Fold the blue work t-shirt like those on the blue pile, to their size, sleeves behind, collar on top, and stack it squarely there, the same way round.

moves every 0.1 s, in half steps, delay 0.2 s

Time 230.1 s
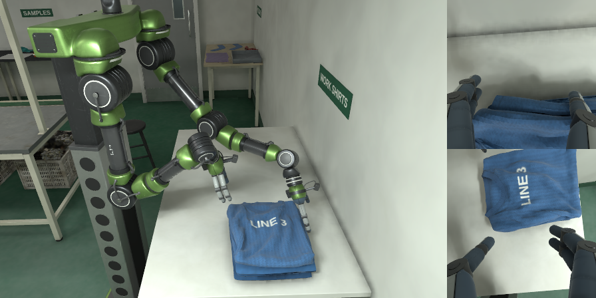C529 R497675487531595500498501400090t500446646i512553647m488553647e408670481 L576713496538593503488508401126t500583642i512427647m488426647e484643556

L495438503496494502500
L490430502494492501500
L488424503494492501500
L486422502496492502500
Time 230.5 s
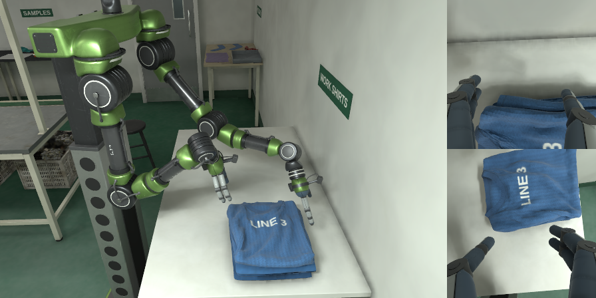C529 R497675487531595500498501400090t500446646i512553647m488553647e408670481 L577705496537593501490506401126t500576645i512427647m488426647e484643557

L483418501496492502500
L475416498496492502500
L468416497496494502500
L460412494496494502500
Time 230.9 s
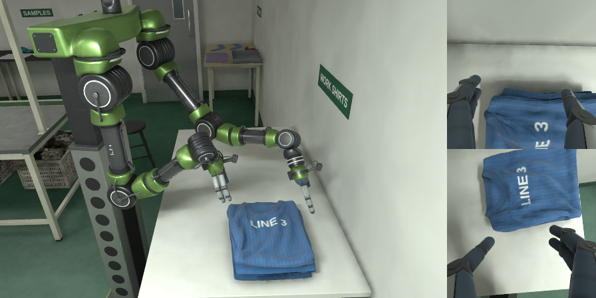C529 R497675487531595500498501400090t500446646i512553647m488553647e408670481 L575692496536593501495503400126t500575645i512427647m488426647e482646558

L453410493498494501500
L450412492499492503500
L450418492499494503500
L457430493499494503500
